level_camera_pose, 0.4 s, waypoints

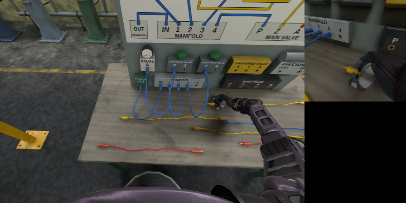R 336 637 407, -57 82 4, 2 -3 100, 3, tips 14 26 91, 15 48 92, 6 37 55, -8 34 49, -18 33 45. Base. Head 2 56. Camera 1447, 0 83 56, 100 0 0
R584659352443582504502497600003t500500500i500500500m500500500r500500500l500500500 B500500500 E500500

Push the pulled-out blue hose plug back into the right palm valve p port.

R571643348437577497499503600000t504526483i506475480m500501498r500501499l500501499
